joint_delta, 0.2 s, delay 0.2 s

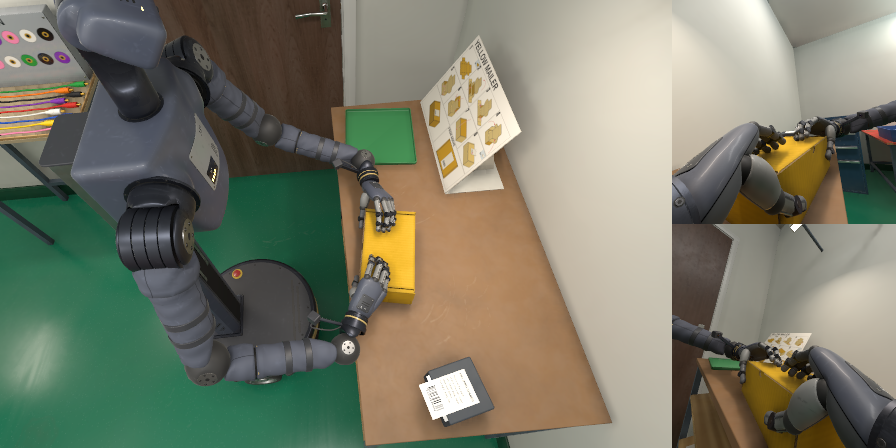R joints -4 26 -8 84 125 -59 -80, 443 -145 923, 14 84 -53, 58 36 73, 63, tips 17 9 125, 21 88 126, 4 88 125, -13 91 122, -28 89 109. L joints 21 14 -29 63 118 -66 -74, 479 -11 924, -22 -82 -53, -46 56 -68, 80, tips 16 1 124, 21 -94 125, 4 -94 125, -13 -95 122, -27 -95 106. Torso joints 829. Base. Camera 361 -575 1901, 2 51 -86, 99 -10 -4

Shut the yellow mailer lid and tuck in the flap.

R493509507514502494504489t499505500i500495500m500494500r500499500l500499500 L500508503513501489502499t498499500i500500500m500500500r500502501 B500500500
